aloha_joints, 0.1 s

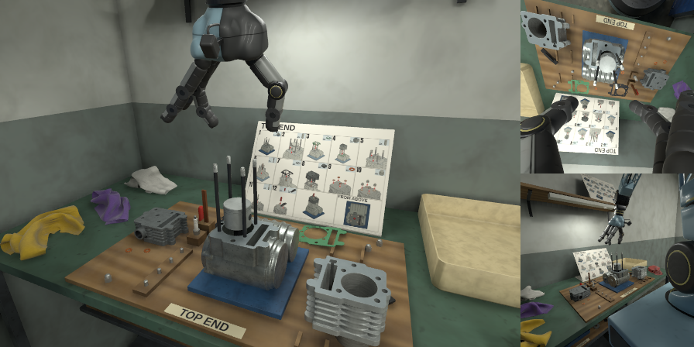R joints 35 1 18 117 11 52 -127, 580 -121 354, 23 8 -97, -24 97 3, 89, tips 0 -63 176, 30 121 160, 0 49 177, -30 121 160. Torso joints 458. Base. Camera 139 -407 442, 82 45 -35, 48 -88 -1
[0.609, 0.015, 0.306, 2.036, 0.183, 0.901, -2.213, 0.58, 0.000, -0.063, 0.176, 0.030, 0.121, 0.160, 0.000, 0.049, 0.177, -0.030, 0.121, 0.160, 0.458, 0.000, 0.000, 0.000]

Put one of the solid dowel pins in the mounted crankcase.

[0.592, -0.013, 0.315, 2.117, 0.287, 0.812, -2.321, 0.46, 0.000, -0.054, 0.176, 0.030, 0.125, 0.157, 0.000, 0.037, 0.165, -0.030, 0.125, 0.157, 0.458, 0.000, 0.000, 0.000]
